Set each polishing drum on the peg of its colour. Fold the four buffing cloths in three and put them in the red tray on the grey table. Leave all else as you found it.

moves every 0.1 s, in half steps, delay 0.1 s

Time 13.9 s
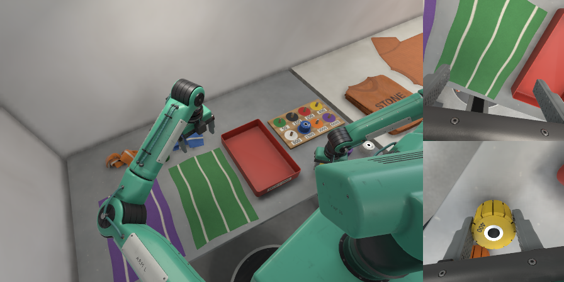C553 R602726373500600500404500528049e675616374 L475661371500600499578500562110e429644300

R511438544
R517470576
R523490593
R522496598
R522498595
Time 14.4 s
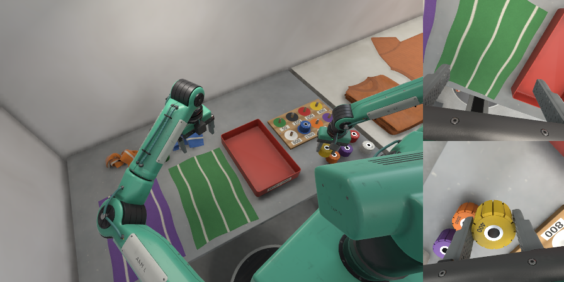C553 R606715391500600500404500528049e673600370 L475661371500600499578500562110e429644300

R523498593
R523498593
R522496595
R522498595
R523498593
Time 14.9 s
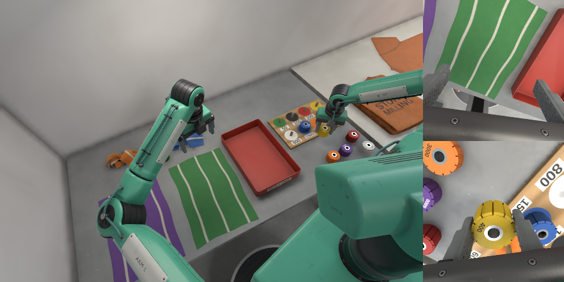C553 R612715418500600500404500528049e674607372 L475661371500600499578500562110e429644300

R523498593
R522496595
R522496595
R522498595
R522498595
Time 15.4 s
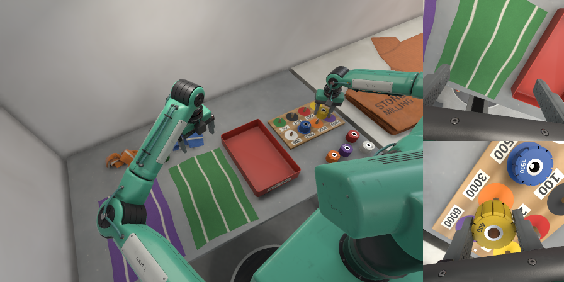C553 R618715445499600500404499528049e674627375 L475661371500600499578500562110e429644300

R520498594
R520498594
R517502588
R510514560
R504524528
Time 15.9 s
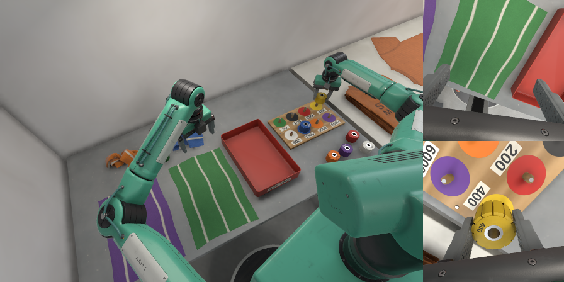C553 R624716470499600499404499529049e662654383 L475661371500600499578500562110e428644300

R502516508
hold
hold
hold
R500502496
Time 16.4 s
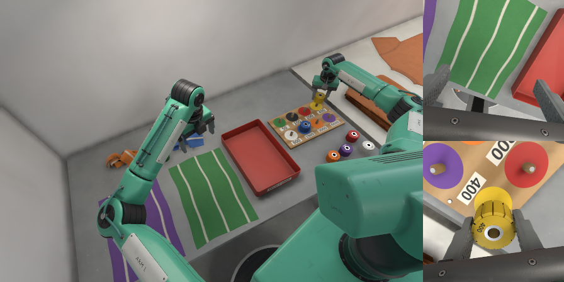C553 R624720472500600500404500529049e658658385 L475661371500600499578500562110e428644300

R500506496
R500510496
R499514497
R499516497
R499516497
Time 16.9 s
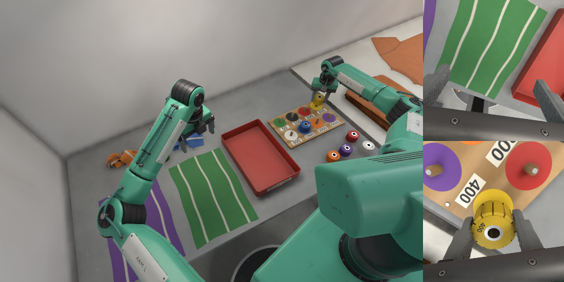C553 R624723472500600500404500529049e657659385 L475661371500600499578500562110e428644300

R500516496
R500516496
R499516497
R499514497
R499506497
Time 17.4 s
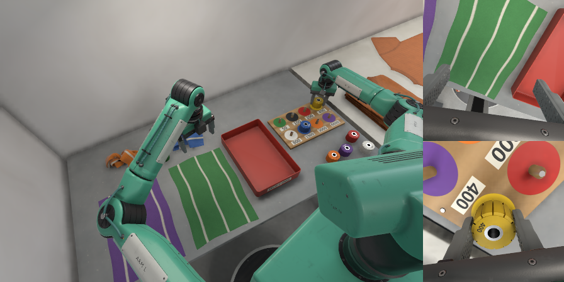C553 R624729472500600500404500529049e656661385 L475661371500600499578500562110e428644300

hold
hold
R499498497500500500519
hold
hold
hold
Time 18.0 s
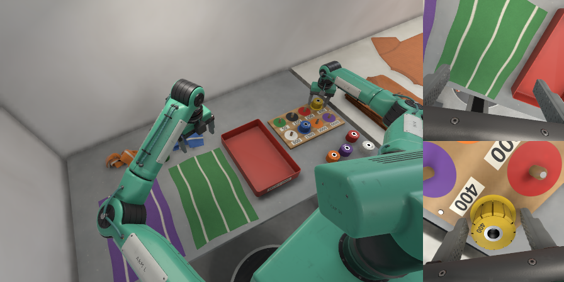C553 R624730472500600500404500529068e656662385 L475661371500600499578500562110e428644300

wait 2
R500458496
R500422488
R502428459
R500460427
R498482410
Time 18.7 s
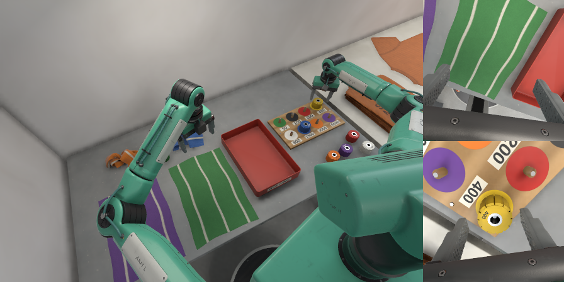C553 R624718469500600501404500529068e662655383 L475661371500600499578500562110e428644300

R496494402
R495500401
R495498401
R495498401
R495498401e500400484
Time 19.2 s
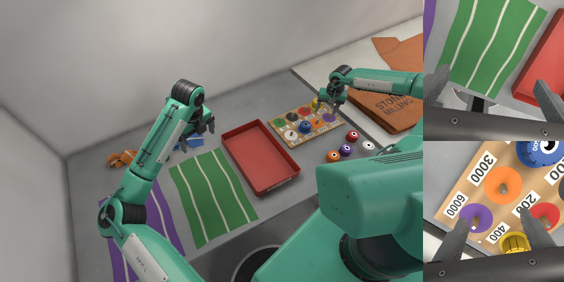C553 R622717444500600501404500528068e674625375 L475661371500600499578500562110e429644300

R495498401
R496498402
R495498404
R494498403
R494496403
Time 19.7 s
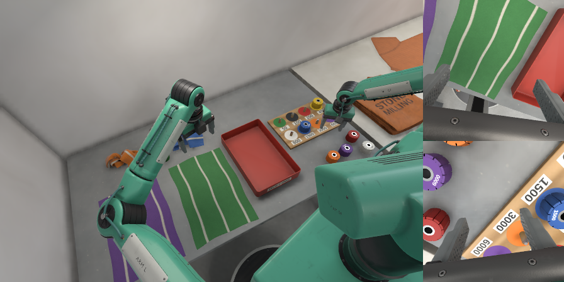C553 R621717418500600501404500528068e673601371 L475661371500600499578500562110e429644300

R494498403
R494504405
R495514413
R496544441
R496570472
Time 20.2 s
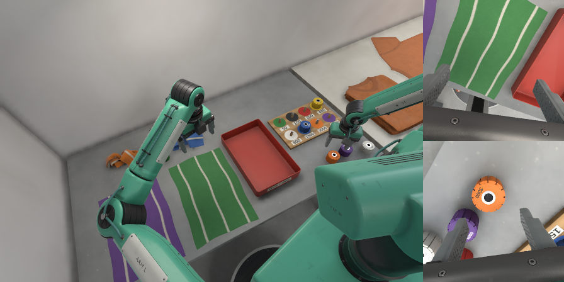C553 R620718393500600501404500528068e671590367 L475661371500600499578500562110e429644300

R499566490
R500542496
R500522496
R499512495
R499504497
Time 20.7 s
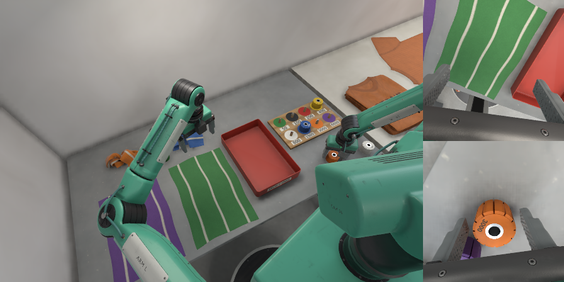C553 R619732390500600500404500528068e673604372 L475661371500600499578500562110e429644300

hold
hold
hold
R499498497500500500465
hold
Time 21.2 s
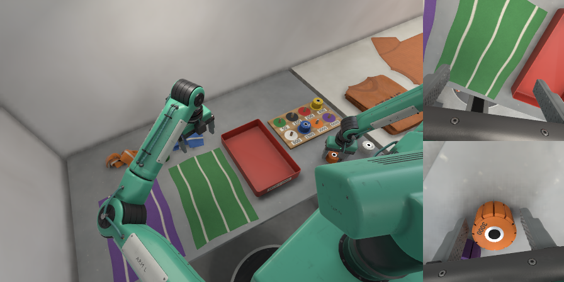C553 R619733390500600500404500528068e673605372 L475661371500600499578500562110e429644300

hold
hold
hold
hold
R501476498
R501452498
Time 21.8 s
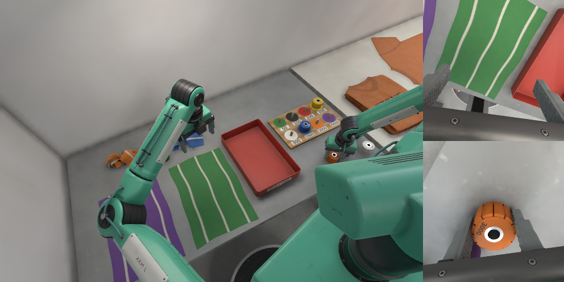C553 R619733390500600500404500528049e673605372 L475661371500600499578500562110e429644300

R500428500
R498418508
R498436538
R496464568
R496486587
